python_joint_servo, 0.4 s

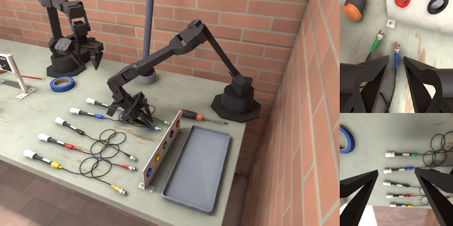R joints 58 20 66 0 99 56, 291 -92 204, -5 -7 -100, -4 100 -7, 66. L joints 54 38 78 -15 98 -23, 331 180 31, -11 58 -81, 98 18 0, 26. Camera 935 519 628, -72 -30 -62, -38 92 0
right.servo_j([1.020, 0.358, 1.149, 0.004, 1.720, 0.985])
right.gripper.move(0.066)
left.servo_j([0.951, 0.669, 1.354, -0.258, 1.702, -0.397])
left.gripper.move(0.026)

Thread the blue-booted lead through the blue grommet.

left.servo_j([0.953, 0.677, 1.350, -0.260, 1.695, -0.395])
left.gripper.move(0.022)
